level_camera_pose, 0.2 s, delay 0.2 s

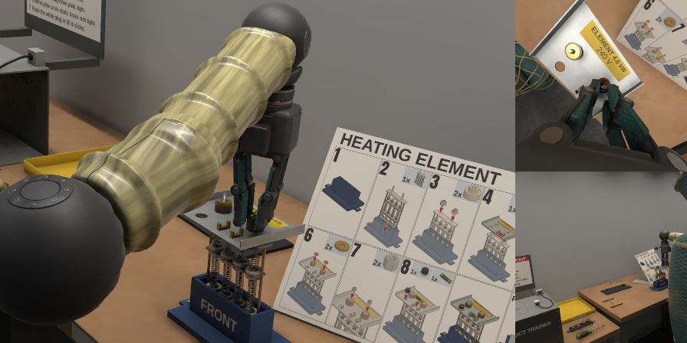R 36 433 1047, -2 100 1, 96 2 -29, 16. Camera 646, 3 34 94, 100 -9 0
R509608512498600501596502471016

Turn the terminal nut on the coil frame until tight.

R512608512499600500586501551016
